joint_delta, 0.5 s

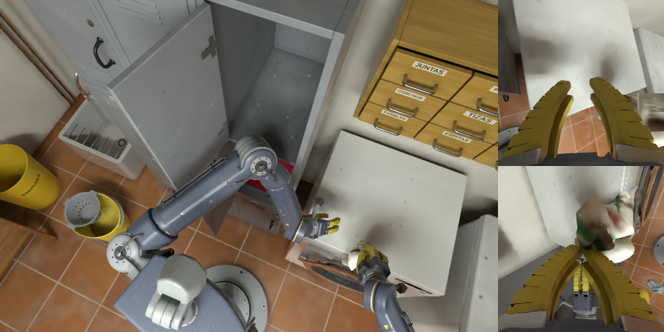R joints 61 79 -64 137 -142 70 131, 510 -345 1064, 62 23 -75, -77 2 -63, 2. L joints 112 -16 -138 107 45 -56 -164, 561 -190 962, 62 -38 -69, 9 -84 54, 32. Camera 131 -128 2229, 31 25 -92, 60 -80 -1

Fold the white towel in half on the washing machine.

R392494431470363333577498 L500500500500501500500498
